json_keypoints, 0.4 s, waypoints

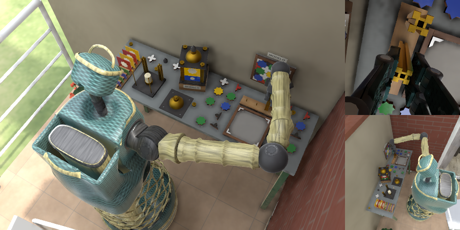R 647 -582 142, 0 1 -100, -100 -1 0, 19. Base. Camera -401 -694 1678, 40 29 -87, 49 -87 -6
{"arm": {"points": [647.0, -582.6, 261.8, 667.1, -581.6, 141.9, 627.8, -582.1, 141.7]}, "base": [0.0, 0.0, 0.000]}

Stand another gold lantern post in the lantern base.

{"arm": {"points": [647.0, -582.5, 290.6, 662.2, -581.7, 170.7, 632.7, -582.0, 170.6]}}
